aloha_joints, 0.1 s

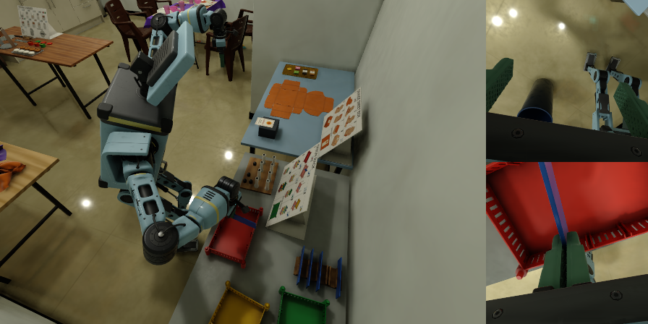R joints 104 75 -96 126 -104 78 -94, 385 -354 148, 4 -2 -100, -56 -83 0, 3. L joints 14 125 25 97 126 -96 20, 412 434 482, 0 0 -100, 0 -100 0, 110. Torso joints 430. Base. Camera 372 -850 1070, 8 65 -75, 99 -12 0
[0.239, 2.182, 0.445, 1.694, 2.200, -1.684, 0.356, 1.00, 1.818, 1.314, -1.679, 2.193, -1.812, 1.367, -1.633, 0.02, 0.430, 0.000, 0.000, 0.000]

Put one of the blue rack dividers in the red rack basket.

[0.237, 2.183, 0.445, 1.692, 2.199, -1.684, 0.355, 1.00, 1.767, 1.361, -1.709, 2.227, -1.874, 1.311, -1.737, 0.00, 0.430, 0.000, 0.000, 0.000]
